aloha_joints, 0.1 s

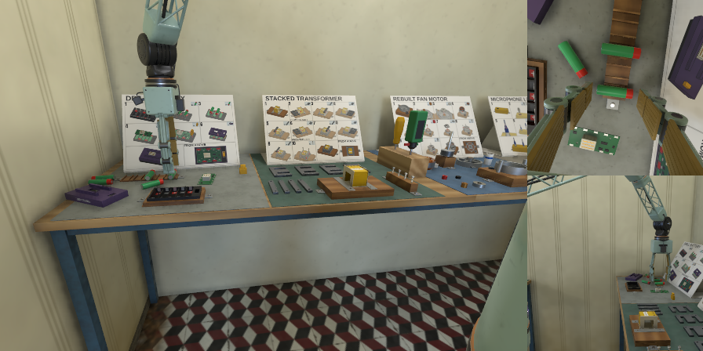R joints -36 62 78 0 41 -53, 781 551 54, 0 0 -100, 100 -1 0, 77. Torso joints 226. Base. Camera -56 375 294, 93 -16 -33, -16 -99 1
[-0.633, 1.076, 1.360, -0.002, 0.709, -0.930, 0.44, 0.226, 0.000, 0.000, 0.000]

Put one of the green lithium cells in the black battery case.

[-0.633, 1.088, 1.359, -0.002, 0.695, -0.930, 0.44, 0.226, 0.000, 0.000, 0.000]
